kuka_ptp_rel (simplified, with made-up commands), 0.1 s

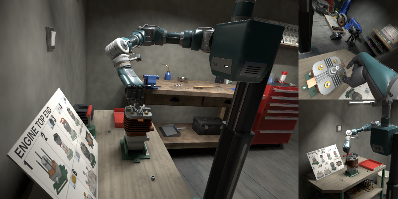R joints 90 31 -104 92 -54 63 104, 461 16 1038, -1 -1 -100, -55 83 0, 13, tips 15 27 124, 15 66 125, 7 43 74, -10 40 66, -22 39 59. Torso joints 819. Base. Camera 574 645 1265, -26 -92 -30, -97 23 12

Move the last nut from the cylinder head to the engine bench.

PTP_REL {A1 -0.43, A2 -0.07, A3 -0.15, A4 -0.23, A5 -0.20, A6 -0.25, A7 -0.31}
